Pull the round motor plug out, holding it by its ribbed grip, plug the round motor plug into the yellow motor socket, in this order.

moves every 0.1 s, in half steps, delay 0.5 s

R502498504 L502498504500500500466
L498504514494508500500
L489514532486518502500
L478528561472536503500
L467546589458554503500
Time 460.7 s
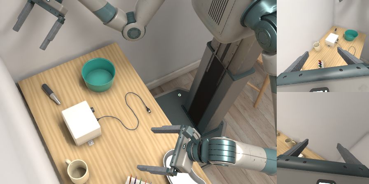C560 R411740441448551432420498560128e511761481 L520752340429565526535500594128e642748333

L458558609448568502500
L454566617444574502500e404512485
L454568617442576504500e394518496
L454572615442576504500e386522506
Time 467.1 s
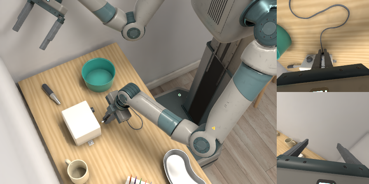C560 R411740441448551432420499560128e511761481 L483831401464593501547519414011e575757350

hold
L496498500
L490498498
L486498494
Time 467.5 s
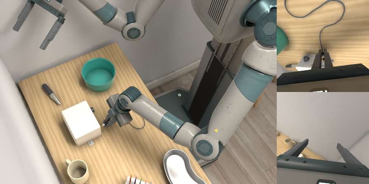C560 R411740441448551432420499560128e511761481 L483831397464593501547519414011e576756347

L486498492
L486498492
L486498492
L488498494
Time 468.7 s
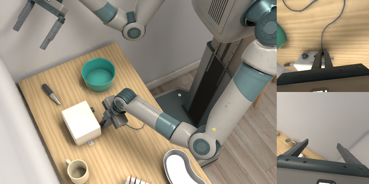C560 R412740441448551432420499560128e511761481 L479831395465594501548519414011e572755348

L498498500
L502498502
L504498504
hold
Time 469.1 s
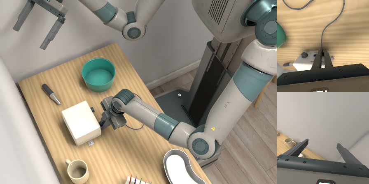C560 R411740441448551432420499560128e511761481 L478831395465594501548519414011e571754347

hold
hold
L504498502500500500539
hold
hold
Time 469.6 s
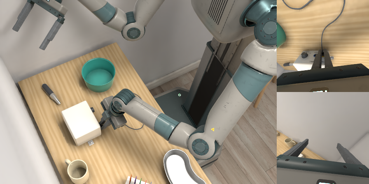C560 R411740441448551432420499560128e511761481 L478831395464593501548519414011e572755347

L504494500
L510480500
L518460501
L532432503e517492475
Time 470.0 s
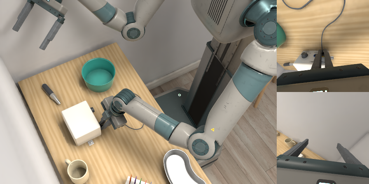C560 R411740441448551432420499560128e511761481 L478831395464593501548519414040e572755347

L546412504e521488469
L554404508e521486467
L554408508e517486469
L548422510
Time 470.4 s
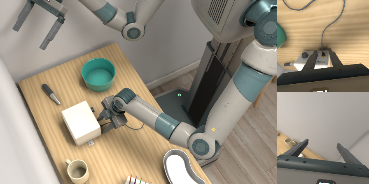C560 R411740441448551432420499560128e511761481 L479830395464593501548519414050e573754346

L542438509
L528462507
hold
L506494502
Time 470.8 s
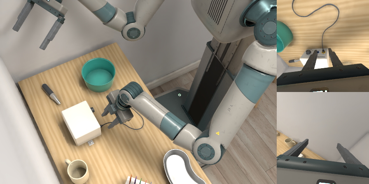C560 R411740441448551432420499560128e511761481 L485817396464593501548519414050e576753342

hold
hold
hold
hold
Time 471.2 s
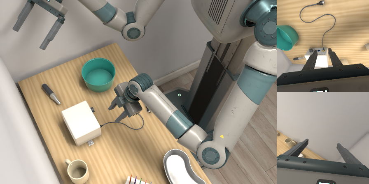C560 R411740441448551432420499560128e511761481 L493806397464593501548519414050e578751338

L502498500
hold
hold
hold
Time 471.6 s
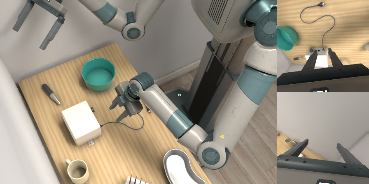C560 R411740441448551432420499560128e511761481 L493806397464593501548519414050e578751338

hold
hold
hold
hold
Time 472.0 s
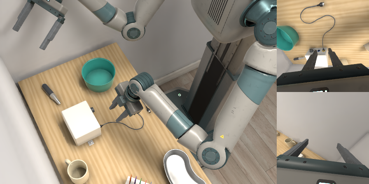C560 R411740441448551432420499560128e511761481 L493806397464593501548519414050e578751338

done
